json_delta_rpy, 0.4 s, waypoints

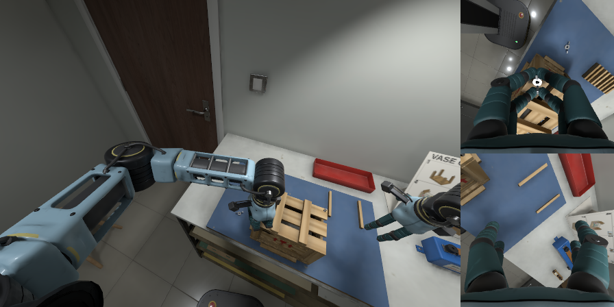R 391 -421 242, 33 -19 -93, 61 -71 36, 112, tips 18 -66 131, 19 66 131, -19 66 131, -19 -66 131. L 353 -45 194, 0 -1 -100, 95 30 0, 0, tips 18 6 130, 19 -8 131, -19 -6 131, -19 8 131. Base. Camera 133 9 712, 68 10 -72, 14 -99 0

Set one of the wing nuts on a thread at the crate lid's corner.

{"right": {"position": {"x": 0.2, "y": 0.2, "z": -0.1}, "thumb": {"thumb_x": 0.0, "thumb_y": 0.8, "thumb_z": 0.1}, "index": {"index_x": 0.0, "index_y": -1.0, "index_z": 0.1}, "middle": {"middle_x": 0.0, "middle_y": -1.0, "middle_z": 0.1}, "ring": {"ring_x": 0.0, "ring_y": 0.4, "ring_z": 0.1}}, "left": {"position": {"x": 0.3, "y": -0.4, "z": 0.5}, "rotation": {"roll": 0.1, "pitch": 0.1, "yaw": 0.0}, "thumb": {"thumb_x": -0.2, "thumb_y": -10.6, "thumb_z": -5.2}, "index": {"index_x": 0.0, "index_y": 17.9, "index_z": -9.5}, "middle": {"middle_x": 0.0, "middle_y": 18.6, "middle_z": -10.5}, "ring": {"ring_x": 0.0, "ring_y": -18.9, "ring_z": -9.9}}}
